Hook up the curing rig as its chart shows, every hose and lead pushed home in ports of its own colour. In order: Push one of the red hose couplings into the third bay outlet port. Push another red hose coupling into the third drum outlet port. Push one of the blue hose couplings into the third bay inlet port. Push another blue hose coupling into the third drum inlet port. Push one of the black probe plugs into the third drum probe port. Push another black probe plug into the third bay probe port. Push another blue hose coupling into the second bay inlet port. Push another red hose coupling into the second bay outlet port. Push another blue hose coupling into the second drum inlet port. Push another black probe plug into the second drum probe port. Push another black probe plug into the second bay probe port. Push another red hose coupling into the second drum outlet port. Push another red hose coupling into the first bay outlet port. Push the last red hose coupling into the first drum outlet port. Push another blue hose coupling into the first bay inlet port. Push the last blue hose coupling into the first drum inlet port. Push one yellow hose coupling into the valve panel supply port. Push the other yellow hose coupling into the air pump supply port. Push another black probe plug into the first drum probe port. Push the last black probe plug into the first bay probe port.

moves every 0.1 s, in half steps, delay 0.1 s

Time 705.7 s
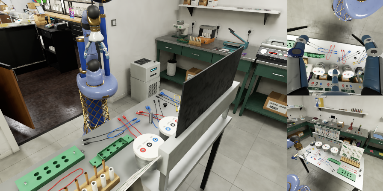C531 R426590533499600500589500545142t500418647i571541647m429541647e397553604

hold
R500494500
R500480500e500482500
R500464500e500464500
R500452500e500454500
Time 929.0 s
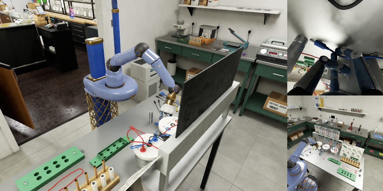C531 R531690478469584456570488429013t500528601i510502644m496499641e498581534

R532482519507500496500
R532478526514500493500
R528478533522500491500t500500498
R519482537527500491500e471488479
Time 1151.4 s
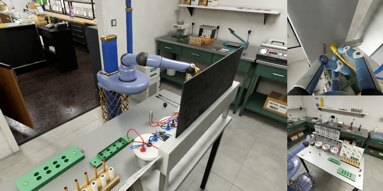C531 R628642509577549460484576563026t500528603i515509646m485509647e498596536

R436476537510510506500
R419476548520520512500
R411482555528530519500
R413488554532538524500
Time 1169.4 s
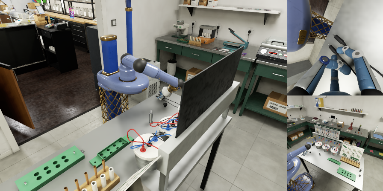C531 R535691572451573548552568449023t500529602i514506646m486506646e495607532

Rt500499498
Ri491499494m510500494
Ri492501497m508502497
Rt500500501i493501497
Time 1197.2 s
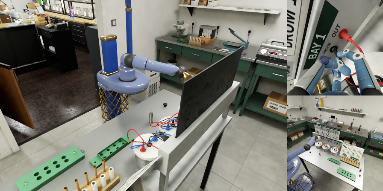C531 R596642473562555444461583539022t500528600i506509642m490515645e479598530

R491506509
R493502508i485497492m518490489
Rm518493489
Ri484500491
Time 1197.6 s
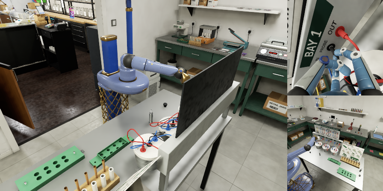C531 R595644474562554444461584538015t500528600i507502642m491508644e478598530

Rt500500501
R496498502
R502498499t500500502
R507500496
R513498495
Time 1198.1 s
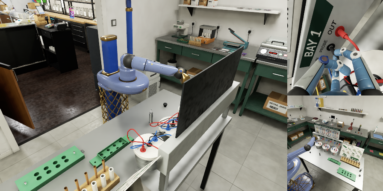C531 R595644474562554444461584538015t500528602i506502641m491509644e479599530

R519496493t500500498
R518494491
R515494490i484496491m517491489
R511494487i484496492
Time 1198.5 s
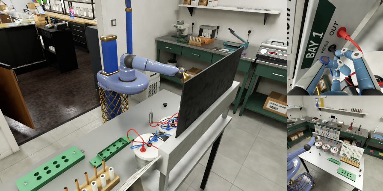C531 R596643473562555444461584539018t500528600i507506641m491512644e480599530

R508494485
R508494485t500500501
R509494486
R507492487
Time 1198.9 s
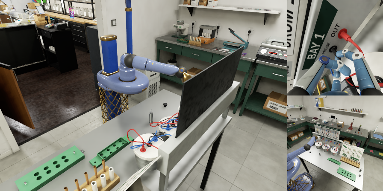C531 R596642472562555444461584539022t500528600i505510641m490516645e480598531

R508492489
R511494490
R514498493
R506504499
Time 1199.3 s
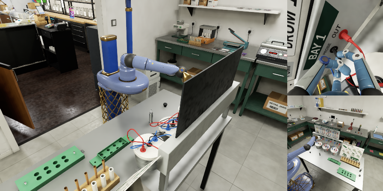C531 R596641472562555444461583539024t500528601i505511642m489518645e480598531

R498510505
R493510508
R490506512
R492502511i485498492m518492489
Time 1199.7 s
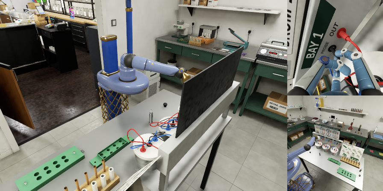C531 R596643473562554444461584538016t500528601i506503641m490510645e478598530

Rt500500501i484501492
Rm517495490
Rt500500501
Ri506504502m499501499
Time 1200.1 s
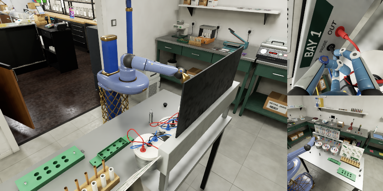C531 R595644474562554444461584538015t500528602i506502642m491509644e478598530

Rt500500498i508504500m493504499
Rm492503499
Ri508504500m492503499
Ri506504503m497499502
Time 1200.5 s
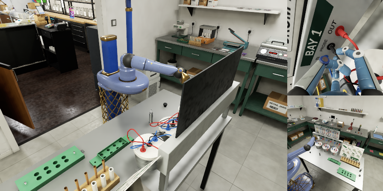C531 R595643474562554444461584538026t500528600i513506642m484512643e478598530

R500500500i503503504m501498503
Rt500500501i499501503m503496502
Ri498500502m502497501
Rt500500502
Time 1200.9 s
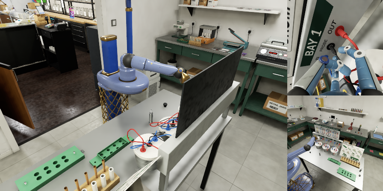C531 R595643474562554444461584538027t500528600i516509646m484510646e478598530

hold
hold
R489486510
R475470522
R455454539e448464509
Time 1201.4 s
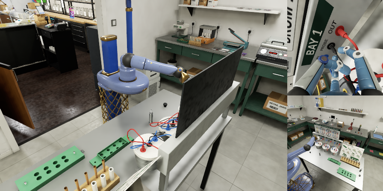C531 R592641476562554444461584538026t500528602i515508646m485509646e475595531

R438446554
R427448564
R424454571
R421462574e417452536
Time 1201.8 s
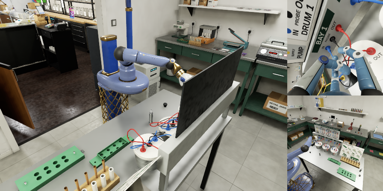C531 R578630489562554443462584538026t500528602i515508646m485509646e460585536

R418468576e415458540
R418470576e416462546
R420472573e418464551
R428474566e427470551
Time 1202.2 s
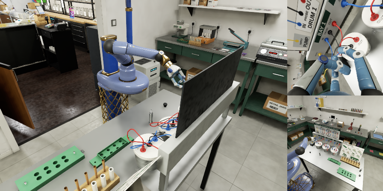C531 R562624505562554443462584538026t500528602i515508646m485509646e442577545

R441476555
R459482539
R474488524
R488494511
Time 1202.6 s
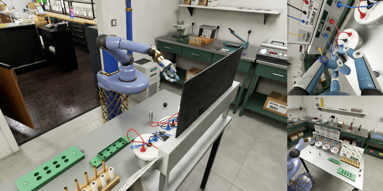C531 R552620513562554444461584538026t500528602i515508646m485509646e433573553

R496498505
hold
hold
Rt500496512i509506500m491505500
Rt500485526i510506501m490506501
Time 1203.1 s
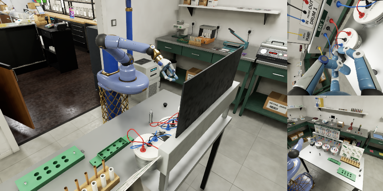C531 R552620514562555444461584538026t500528603i515509646m485509646e432573553

Rt500484526i517510505m483510505
Rt500485515i517510503m483510503
Rt500482513i517510502m483510502
Rt500476516i518510500m482510500
